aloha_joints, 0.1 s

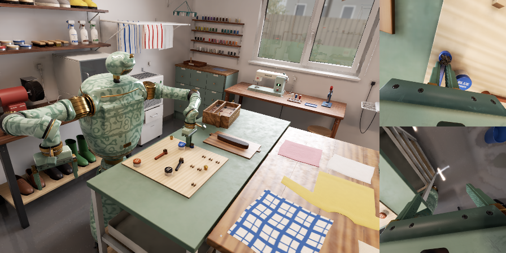R joints 132 81 -109 91 -130 128 -24, 432 -527 174, 1 0 -100, -21 -98 0, 110. L joints 88 55 -86 116 116 -107 104, 445 242 25, 0 0 -100, 16 -99 0, 13. Torso joints 286. Base. Camera 1227 -817 757, -54 73 -42, 78 62 7
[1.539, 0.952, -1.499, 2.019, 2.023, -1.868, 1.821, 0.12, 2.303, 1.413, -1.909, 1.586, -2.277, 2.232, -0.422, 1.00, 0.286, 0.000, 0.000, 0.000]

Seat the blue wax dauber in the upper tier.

[1.553, 0.957, -1.499, 2.025, 2.041, -1.879, 1.826, 0.06, 2.303, 1.413, -1.909, 1.586, -2.277, 2.233, -0.422, 1.00, 0.286, 0.000, 0.000, 0.000]
